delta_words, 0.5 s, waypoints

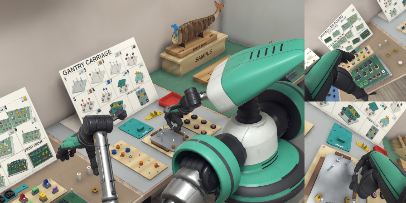R 71 1184 1668, 1 100 0, -54 0 84, 2, tips 17 34 106, 18 57 108, 7 44 68, -10 41 60, -22 40 54. L -216 949 1169, 0 100 0, 73 0 -68, 96, tips 15 12 123, 21 -106 124, 4 -106 125, -13 -107 122, -28 -104 102. Base. Camera 2065, -1 53 85, 100 1 0

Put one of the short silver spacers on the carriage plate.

R down 28 away 1 tipaway 0 close 2t500501500i500499500m500500500r500500500l500500500 L right 0 B500500500
